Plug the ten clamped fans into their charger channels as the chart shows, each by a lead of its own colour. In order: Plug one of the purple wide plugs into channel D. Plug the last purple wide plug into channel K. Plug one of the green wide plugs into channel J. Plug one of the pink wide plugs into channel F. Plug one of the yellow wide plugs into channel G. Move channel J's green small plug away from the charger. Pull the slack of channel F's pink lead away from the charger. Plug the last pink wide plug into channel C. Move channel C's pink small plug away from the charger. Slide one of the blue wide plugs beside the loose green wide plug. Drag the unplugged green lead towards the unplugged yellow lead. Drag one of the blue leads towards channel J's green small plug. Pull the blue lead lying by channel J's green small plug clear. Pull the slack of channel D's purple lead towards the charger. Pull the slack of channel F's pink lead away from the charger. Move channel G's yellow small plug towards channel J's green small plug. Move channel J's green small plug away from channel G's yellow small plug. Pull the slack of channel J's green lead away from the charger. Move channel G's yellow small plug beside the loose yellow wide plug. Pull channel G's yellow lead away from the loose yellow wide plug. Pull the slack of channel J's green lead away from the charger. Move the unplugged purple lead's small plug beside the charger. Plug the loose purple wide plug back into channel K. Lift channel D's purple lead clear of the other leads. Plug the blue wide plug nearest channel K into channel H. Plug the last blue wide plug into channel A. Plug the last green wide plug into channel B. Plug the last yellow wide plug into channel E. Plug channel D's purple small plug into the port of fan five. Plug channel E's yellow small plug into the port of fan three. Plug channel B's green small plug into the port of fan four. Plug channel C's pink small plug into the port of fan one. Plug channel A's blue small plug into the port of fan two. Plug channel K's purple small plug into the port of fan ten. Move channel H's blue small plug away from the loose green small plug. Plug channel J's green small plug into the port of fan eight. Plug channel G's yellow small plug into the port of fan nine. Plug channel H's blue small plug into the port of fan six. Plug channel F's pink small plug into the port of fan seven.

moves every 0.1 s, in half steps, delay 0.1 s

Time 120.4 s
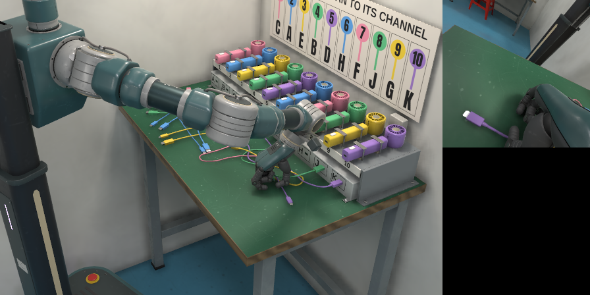C533 R535723538506600492402504479011t517528607i518565608m506544574r490540566l479540559e505644497

R509502516
R510502518
R506502519i499500501
R502502520
R498502521
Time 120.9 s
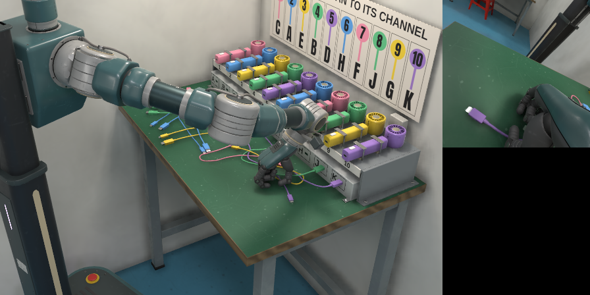C533 R537723542505600492402503479011t518529606i518565607m506544574r490540566l479540559e507645501

R498502521
R496502522i499501502
R494502521
R491504519i499502502
R491504517
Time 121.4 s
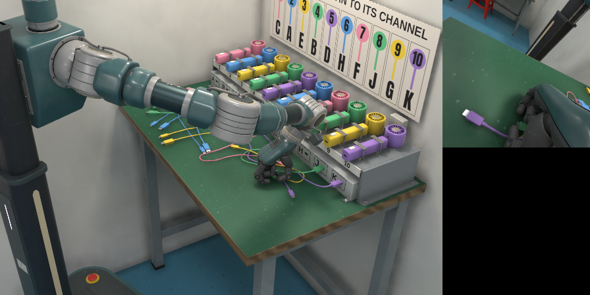C533 R537723546505600492402504479011t518529606i518564607m506544574r490540566l479540559e508646504

hold
Ri499503502
hold
Rt499500500
R495504506502498499500i499504503
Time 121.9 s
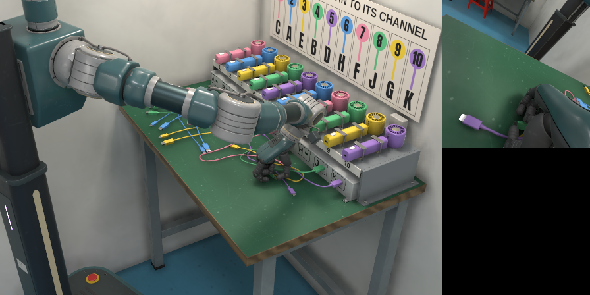C533 R536724548505600492402504479011t518528606i518564607m506544574r490540566l479540559e508646505

R495502506502492499500
R494498506500486500500t498500500
R492498509498480501500
R492500509499478502500i498504502
R492502509501482502500
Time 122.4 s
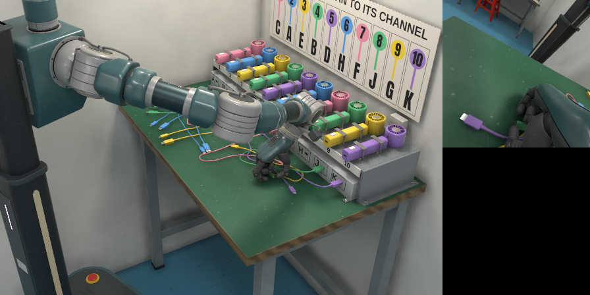C533 R536723549505600492404503473011t517528606i518566608m506544574r490540566l479540559e508647506

R494504506500488500500
R495504506i499502501
hold
Ri499502501
hold
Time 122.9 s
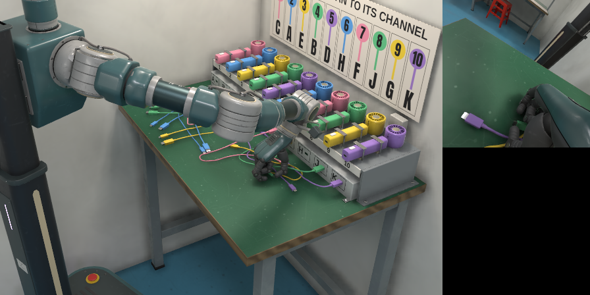C533 R536723550505600493407502463012t517528606i517567608m506544574r490540566l479540559e508647508

Ri499501501
R496498501t500499500
R496492501
R495488504
R495484504i500499499
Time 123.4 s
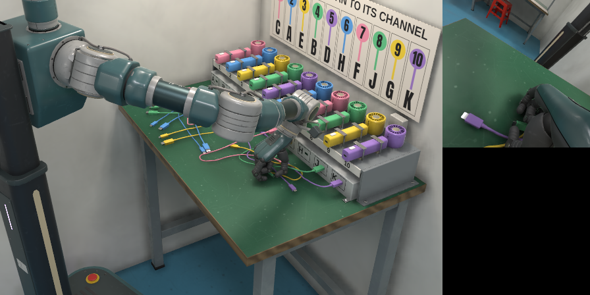C533 R536723550505600493407502462013t517528606i517567609m506544574r490540566l479540559e508647508

R494484506i500498499
R492486509
Rt499501500
hold
R498498501t500501500
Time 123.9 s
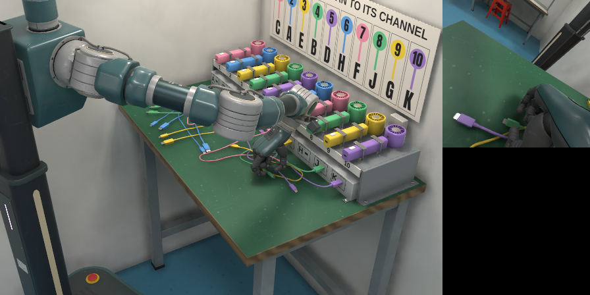C533 R535720551505600493407502462012t517528606i517566608m506544574r490540566l479540559e509646507

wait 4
R498498499
hold
hold
hold
R502506499500504500500
R504512501500508500500
R502514501500508500500
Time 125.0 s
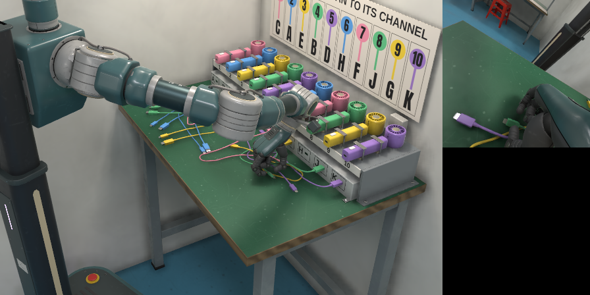C533 R535720551505600493407502463011t517529606i517566608m506544574r490540566l479540559e509646508

R500512500
hold
hold
hold
Rt500504500i501494499
hold
